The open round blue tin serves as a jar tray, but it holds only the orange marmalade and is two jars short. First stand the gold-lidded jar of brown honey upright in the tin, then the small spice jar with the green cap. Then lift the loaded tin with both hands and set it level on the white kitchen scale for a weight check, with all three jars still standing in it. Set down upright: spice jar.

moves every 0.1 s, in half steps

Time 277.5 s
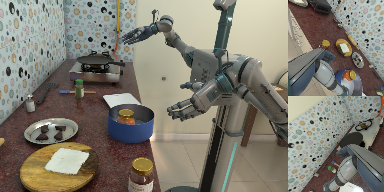C522 R480540558433536435439523575093t515490622i521603619m504605623r487605619l472601598e551549646 L534568414432541561541451577093t515510622i521397619m504395623r487394619l472398598e643593423

hold
L496502492499500497500
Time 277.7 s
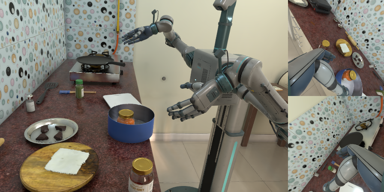C522 R480540558433536435439523575093t515490622i521603619m504605623r487605619l472601598e551549646 L534568414432541561541451577093t515510622i521397619m504395623r487394619l472398598e643593423

L490506481493498495500
L482512470488496491500
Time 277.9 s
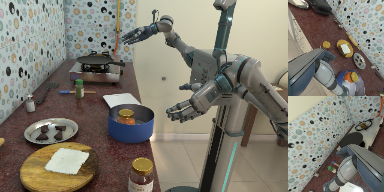C522 R480540558433536435439523575093t515490622i521603619m504605623r487605619l472601598e551549646 L532569411433544559539453579093t515510622i521397619m504395623r487394619l472398598e642591422

L475514459484494485500
L471516453479492481500
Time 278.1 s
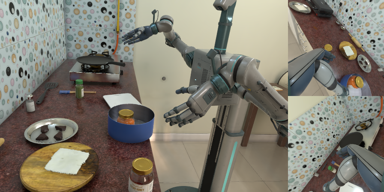C522 R480540558433536435439523575093t515490622i521603619m504605623r487605619l472601598e551549646 L529571406434552554534456583093t515510622i521397619m504395623r487394619l472398598e640587419

L470516450474490479500
L471516453474490479500
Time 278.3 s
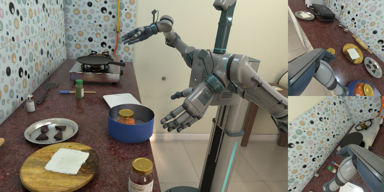C522 R480540558433536435439523575093t515490622i521603619m504605623r487605619l472601598e551549646 L526574400437563546528462588093t515510622i521397619m504395623r487394619l472398598e638582417

L472516455474490479500
L472516455472490479500
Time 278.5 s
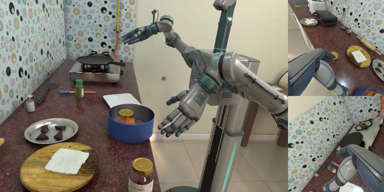C522 R480540558433536435439523575093t515490622i521603619m504605623r487605619l472601598e551549646 L523576395441572538522469593093t515510622i521397619m504395623r487394619l472398598e634577415

L471516457472490479500
L471518457472490477500
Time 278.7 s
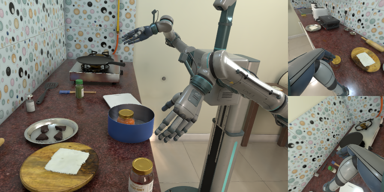C522 R480540558433536435439523575093t515490622i521603619m504605623r487605619l472601598e551549646 L520578390447580528517478596093t515510622i521397619m504395623r487394619l472398598e630573413

L471520457474490477500
L471522457474490479500
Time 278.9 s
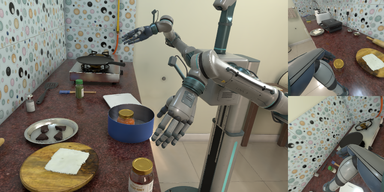C522 R480540558433536435439523575093t515490622i521603619m504605623r487605619l472601598e551549646 L518580386451585521513483598093t515510622i521397619m504395623r487394619l472398598e626569412

L470528455472490479500
L470532455474492479500
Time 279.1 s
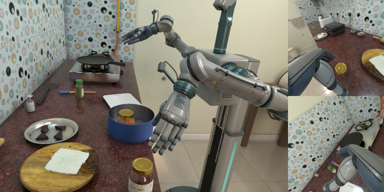C522 R480540558433536435439523575093t515490622i521603619m504605623r487605619l472601598e551549646 L515584379460591507508495600093t515510622i521397619m504395623r487394619l472398598e621565411

L472538455477492481500
L477538464483494487500
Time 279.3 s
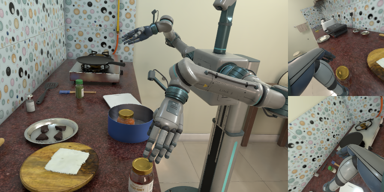C522 R480540558433536435439523575093t515490622i521603619m504605623r487605619l472601598e551549646 L512588374466594499505503600093t515510622i521397619m504395623r487394619l472398598e616562410

L484530475491496495500
L493520485496498499500
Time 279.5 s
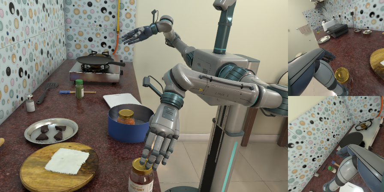C522 R480540558433536435439523575093t515490622i521603619m504605623r487605619l472601598e551549646 L510591371468595497504505600093t515510622i521397619m504395623r487394619l472398598e614561410

L498508493
hold
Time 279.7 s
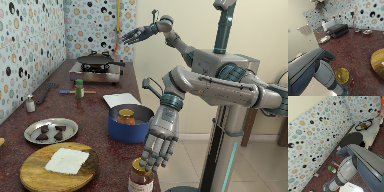C522 R480540558433536435439523575093t515490622i521603619m504605623r487605619l472601598e551549646 L510592371468595496504505600093t515510622i521397619m504395623r487394619l472398598e613561410

hold
L494530498t500493500i500506502m500507500r500507500l500505503
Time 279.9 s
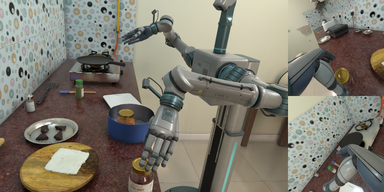C522 R480540558433536435439523575093t515490622i521603619m504605623r487605619l472601598e551549646 L510592371467594496504505600093t515510622i521397619m504395623r487395619l472399598e613561410

L491558495t500488500i500511503m500512500r500512500l500508504
L492560493t500489500i500511503m500512500r500511500l500509504
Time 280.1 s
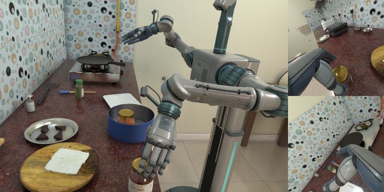C522 R480540558433536435439523575093t515490622i521603619m504605623r487605619l472601598e551549646 L509600370468595496504505600082t515501622i521404621m504404623r488404620l472404602e613562410

L495548496t500489500i500510502m500512500r500511500l500509504
L498530499500502500500t500488500i500510501m500512500r500511500
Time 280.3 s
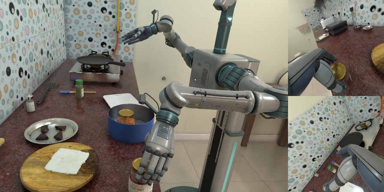C522 R480540558433536435439523575093t515490622i521603619m504605623r487605619l472601598e551549646 L509604370468595496504505600070t515495622i521410623m504411623r488409620l472410604e613563410

L502518501t500490500i500512501m500512500r500511500l501506502
L502510501500500500500t500492500i500507500m500506500r500510500l501509503
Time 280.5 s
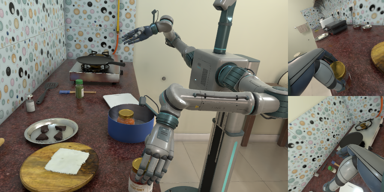C522 R480540558433536435439523575093t515490622i521603619m504605623r487605619l472601598e551549646 L509606370468595497505505600058t516491622i521418623m504418623r488417620l472413605e613563410

Lt500506500i500505500m500505500r500504500l500508502
Li500504500m500504500r500504500l500502501
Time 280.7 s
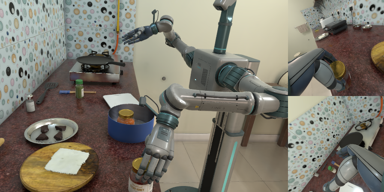C522 R480540558433536435439523575093t515490622i521603619m504605623r487605619l472601598e551549646 L509606370468595497505505600058t516493622i521420623m504420623r488420620l472419606e613563410

Lt500496500m500502500r500504500l500504501
Lt501476497i499510499m500506499r500502500l500501500
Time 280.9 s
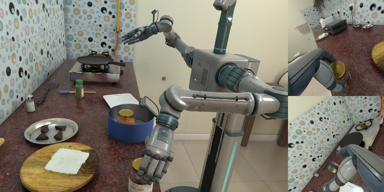C522 R480540558433536435439523575093t515490622i521603619m504605623r487605619l472601598e551549646 L509606370468595497504505600056t516493622i521422623m504422623r488422620l472420607e613563410

Lt502462492i499517498m500509498r500504500l500505501
L500496500t502462490i499519497m500511497
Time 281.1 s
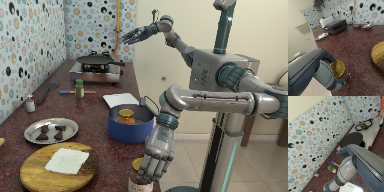C522 R480540558433536435439523575093t515490622i521603619m504605623r487605619l472601598e551549646 L509606370468595497504505600052t516489623i521423623m504422623r488423620l472421607e613563410

Li500522496m500515496r500506500l500507501
L498498499t501469492i500518497m501514497r500505500
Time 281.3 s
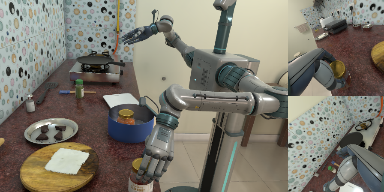C522 R480540558433536435439523575093t515490622i521603619m504605623r487605619l472601598e551549646 L509606370468595497505505600051t516489623i521423623m503422623r488427620l472425608e613563410

Lt500474494i500515498m501511498
Lt499479496i500511499m501509499
